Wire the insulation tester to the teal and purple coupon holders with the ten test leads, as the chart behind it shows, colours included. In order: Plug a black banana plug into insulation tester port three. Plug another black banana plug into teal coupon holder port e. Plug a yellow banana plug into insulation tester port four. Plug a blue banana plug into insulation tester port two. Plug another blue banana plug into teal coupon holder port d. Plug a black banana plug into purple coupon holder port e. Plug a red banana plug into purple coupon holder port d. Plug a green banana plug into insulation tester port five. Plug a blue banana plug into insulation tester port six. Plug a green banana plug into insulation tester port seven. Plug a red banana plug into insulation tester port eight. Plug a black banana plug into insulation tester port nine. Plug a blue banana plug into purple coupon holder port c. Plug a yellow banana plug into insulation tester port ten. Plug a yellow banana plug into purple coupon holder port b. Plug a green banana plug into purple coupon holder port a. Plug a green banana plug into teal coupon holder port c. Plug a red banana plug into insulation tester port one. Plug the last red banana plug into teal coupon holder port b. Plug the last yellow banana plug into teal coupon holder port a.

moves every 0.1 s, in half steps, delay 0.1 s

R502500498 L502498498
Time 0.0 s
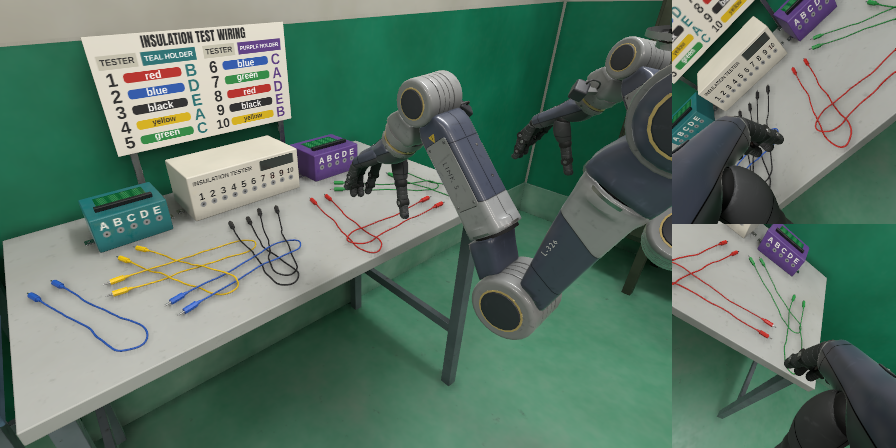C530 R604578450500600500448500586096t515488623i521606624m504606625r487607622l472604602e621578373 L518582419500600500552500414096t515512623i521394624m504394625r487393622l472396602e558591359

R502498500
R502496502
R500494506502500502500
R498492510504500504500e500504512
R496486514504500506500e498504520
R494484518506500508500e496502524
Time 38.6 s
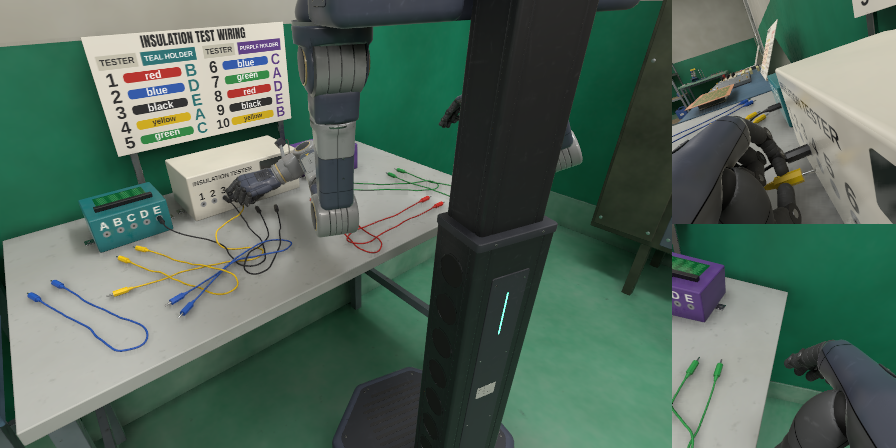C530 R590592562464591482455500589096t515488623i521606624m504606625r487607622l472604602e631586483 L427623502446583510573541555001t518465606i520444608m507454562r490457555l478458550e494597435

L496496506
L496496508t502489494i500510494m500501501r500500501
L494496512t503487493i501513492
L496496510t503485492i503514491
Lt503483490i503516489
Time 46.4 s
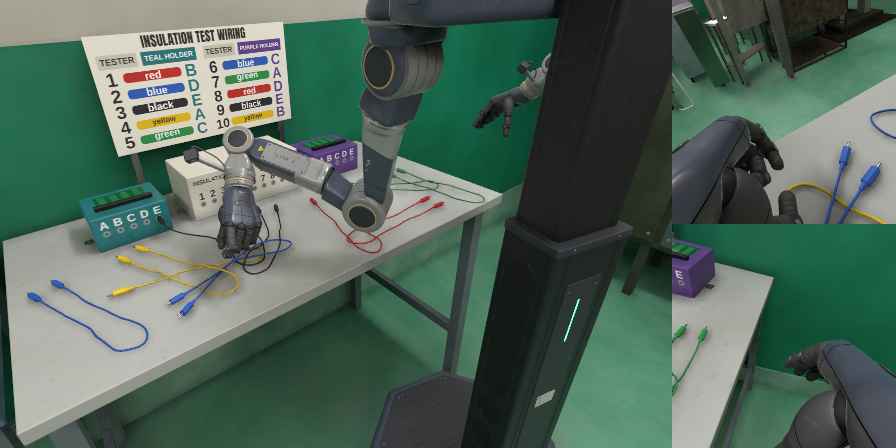C530 R616592557464591481454500589096t515488623i521606624m504606625r487607622l472604602e657586478 L437611421467591477456507589012t517472606i518434607m506456574r490460566l478461560e513595439

L444516477504466504500e435466555
L426526473506454504500e407448562
L424536473506452504500
L434542475504460506500
L462542483504476506500
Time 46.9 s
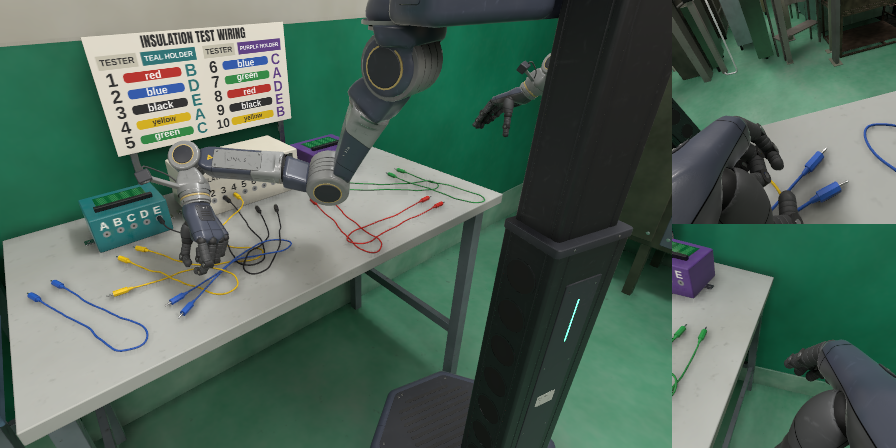C530 R616592557464591481454500589096t515488623i521606624m504606625r487607622l472604602e657586478 L420618415474592469426502567012t517472606i518434607m506456574r490460566l478461560e492584451

L490536492
L502520498
L504506500500500500500
hold
hold
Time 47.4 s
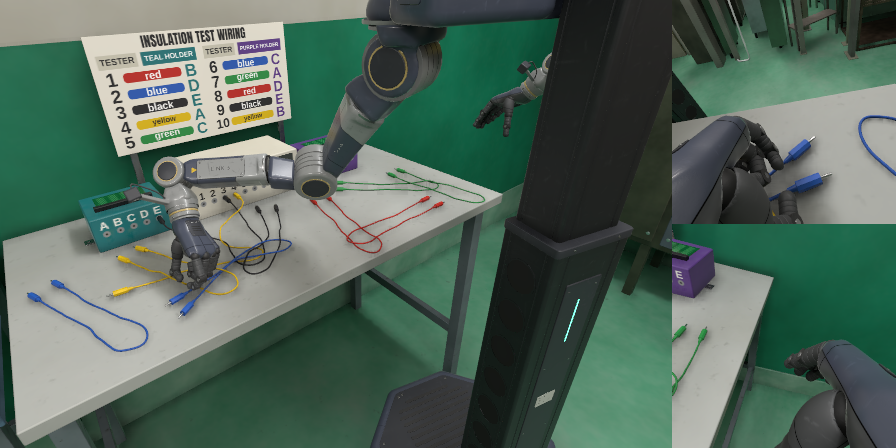C530 R617592557464591482454500589096t515488623i521606624m504606625r487607622l472604602e658586478 L417625414475591468421500562012t517472606i518434607m506456574r490460566l478461560e485580450

L494508488500502500500
L488514480500504500500
L488520480
L492524486500502500500
L496522492
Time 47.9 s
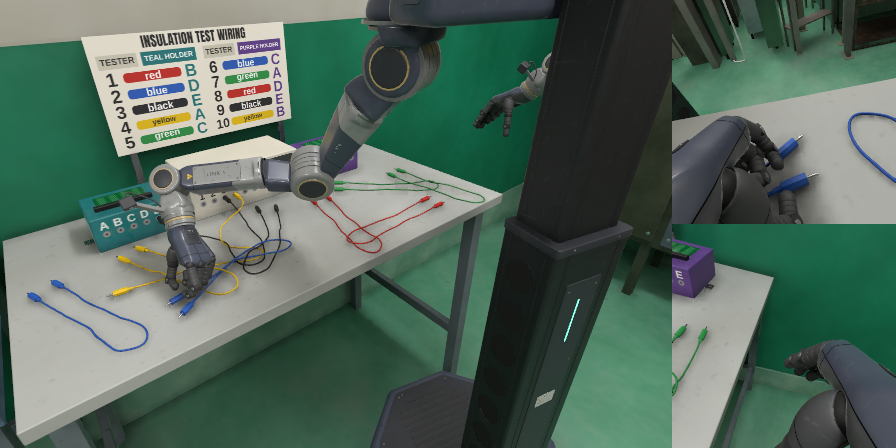C530 R616592556464591482454500589096t515488623i521606624m504606625r487607622l472604602e658586478 L415628411474591469422500563012t517472606i518434607m506456574r490460566l478461560e484580448

L498518496
L502514498
Li499499501
Li499499502
hold
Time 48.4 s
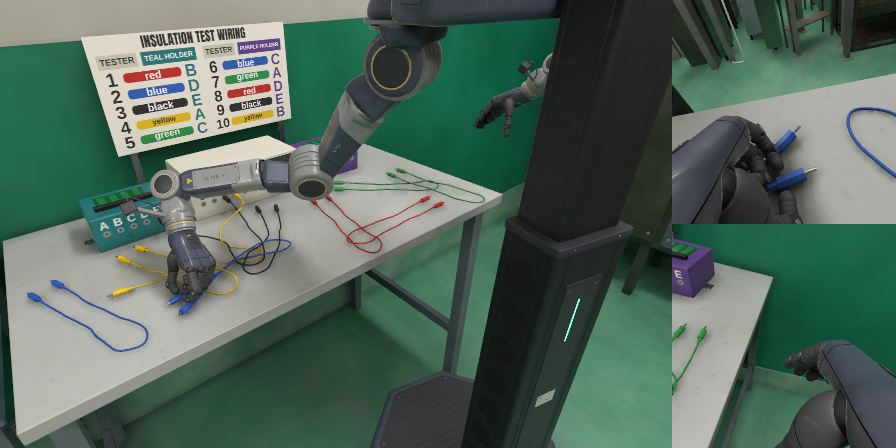C530 R617592557464591481454500589096t515488623i521606624m504606625r487607622l472604602e658586478 L415631410475591468423501563011t517472606i518435607m506456574r490460566l478461560e483579448

L500508494
Lt501496500i500503501
Li501504501
Lt501496500i501504500
Lt500497500i500504500
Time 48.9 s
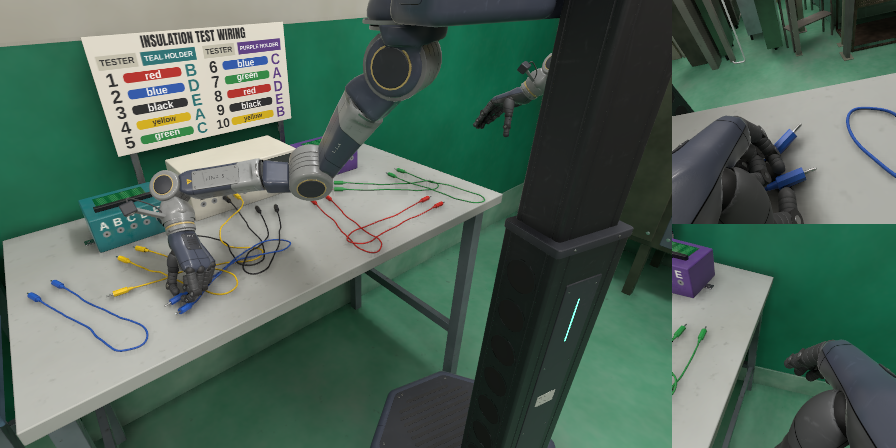C530 R617592557464591481454500589096t515488623i521606624m504606625r487607622l472604602e658586478 L414631410475591468423501563006t518469606i518439608m506456574r490460566l478461560e483579448

Li500505500
hold
Lt500499499i501503498
Lt501488494i502511493m500500498r500500498l501500498
Lt502480489i504518488m500500497r500500497
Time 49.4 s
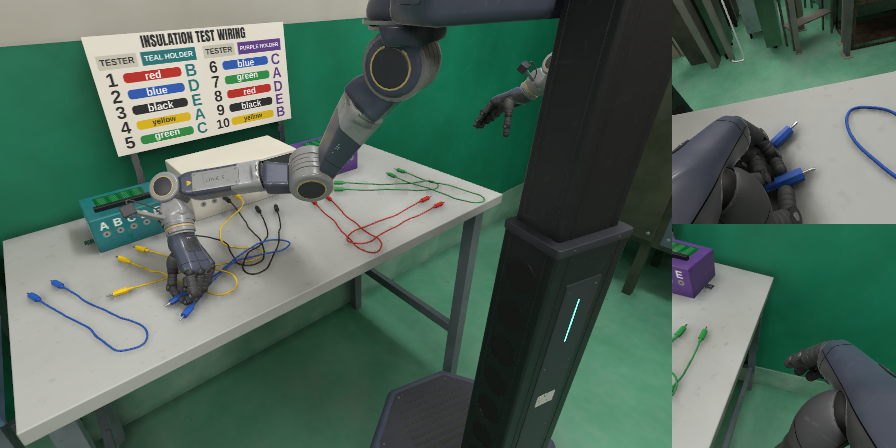C530 R617592557464591482454500589096t515488623i521606624m504606625r487607622l472604602e657586478 L414632410474591469423500563003t518467606i519442607m506456574r490460566l478461560e483580447

Lt502483491i503515491m500500497l501500497
L500498498t502483491i503516491m500500497r500500497
L500484498t503481489i504518489m500500497r500500497l501500497
L502464502500502502500m500500497r500500497
L504442520502514502500t502485492i503514492m500500497r500500497l500500498
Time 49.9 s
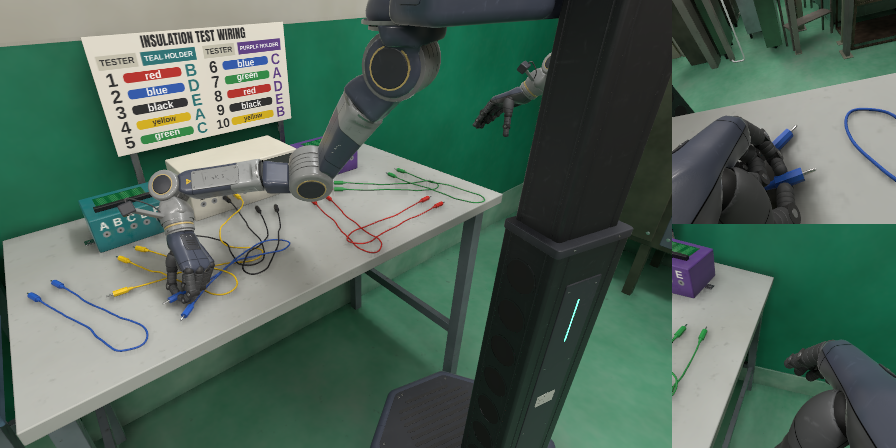C530 R616592556464591482454500589096t515488623i521606624m504606625r487607622l472604602e658586478 L414629410474591469423500564000t518465606i519444607m506456569r490460562l479461556e483580447

L509428540504530504500t501490495i502510495m500500497r500500497l500500498
L513434568506550506500m500500497l500500498
L515452588508566506500t501488493i502512493m500500497r500499497l500499498
L516466596510572506500t502485492i503514491
L514476598510572504500t503483490i502516489m500499498l500499499
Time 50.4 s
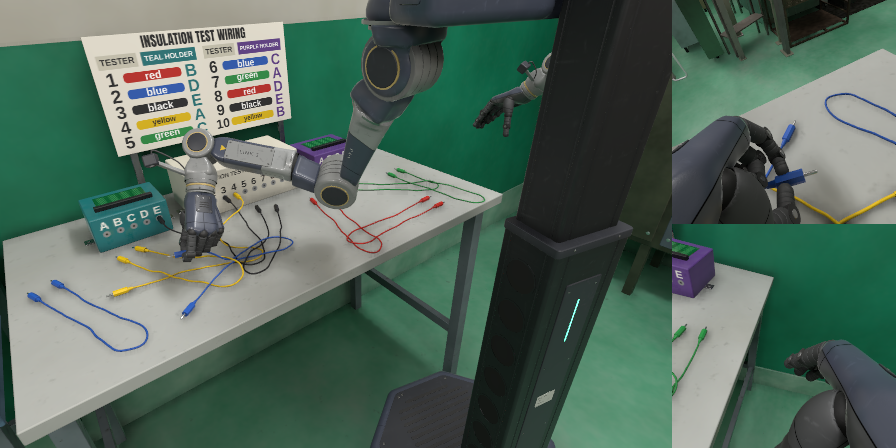C530 R617592557464591481454500589096t515488623i521606624m504606625r487607622l472604602e658586478 L416614428461591489457493590000t517465606i522444608m506456564r491459558l479460552e497586451

L512486598512572502500t504481488i500517488r499499499l500499499
L512494596512574502500t504482489i503517489m500499499
L512498596512574500500r499499499l500499499
L512500598512572498500t504479487i505519487r500498499
L512502598512572496500t504478486i505520486
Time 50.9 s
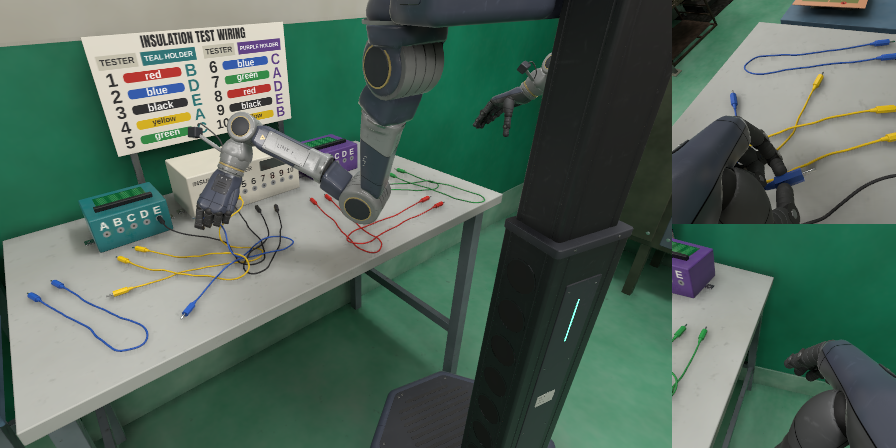C530 R617592557464591482454500589096t515488623i521606624m504606625r487607622l472604602e658586478 L420611457465590526525482595000t517465606i519444607m506455563r490458556l478459551e511593445

L512508598512572494500
L508512598510568494500
L500520592508562494500
L487530574506540494500
L477538554504518496500
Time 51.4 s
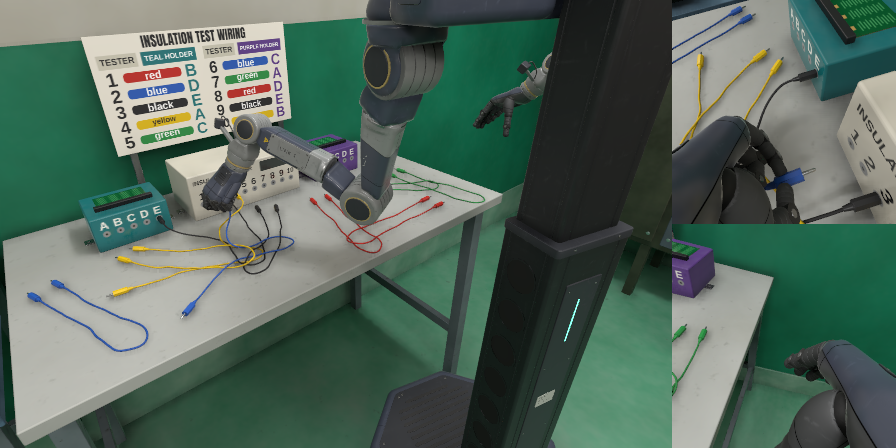C530 R617592557464591482454500589096t515488623i521606624m504606625r487607622l472604602e658586478 L423615485494588547574472561000t517465606i519444607m506455563r490457556l478458551e512593444

L475536538
L480530524
L488516510
L496504500t504480487i504518487
Lt503484491i503515491m500499499r500500499
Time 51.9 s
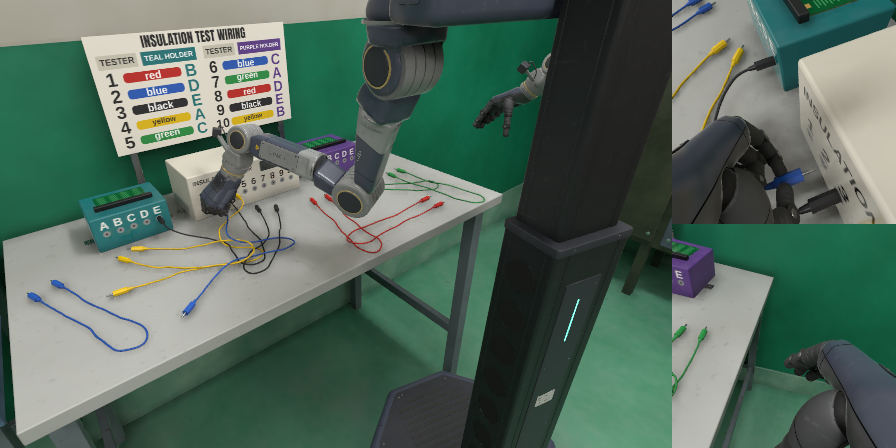C530 R616592557464591482454500589096t515488623i521606624m504606625r487607622l472604602e658586478 L418622493497587548577471557000t517465606i519444607m506455563r490457556l478458551e508591448

L500500498t502489494i502511494r500499499l500499499
Lt502490495i502510495
L494500502
L488500504m500501501l500500501
L490500506r500501501
